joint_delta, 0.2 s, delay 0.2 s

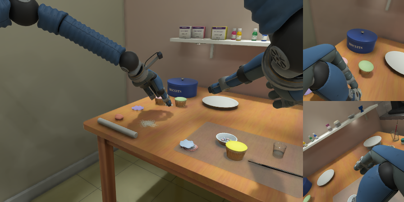R joints 142 5 -44 118 -64 66 112, 680 -485 270, 47 70 -54, 80 -59 -6, 154, tips 26 -17 196, 37 167 199, 7 168 200, -22 168 194. L joints 104 -1 47 63 67 44 -37, 950 -61 70, 36 -45 -82, -75 -66 4, 0, tips 27 -58 198, 30 -89 201, 11 -70 110, -18 -66 98. Torso joints 153. Camera 88 -616 421, 75 57 -33, 61 -80 1

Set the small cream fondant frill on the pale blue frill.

R500499500500501499501500 L564517527639469526541500t500496499i500504499m500500501r500500500
